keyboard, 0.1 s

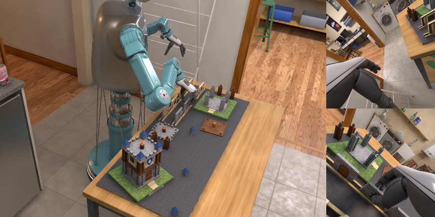R 206 982 1493, 0 100 0, 90 0 -44, 23, tips 15 28 124, 24 64 126, 7 66 125. L 147 952 2007, -4 100 0, -99 -4 -10, 96, tips 15 12 123, 21 -106 124, 4 -106 125. Base. Camera 1059, 4 57 82, 100 -7 0

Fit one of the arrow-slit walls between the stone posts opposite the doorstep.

R> x8 thumb 0 2 0 index 0 -3 0 middle 0 -3 0
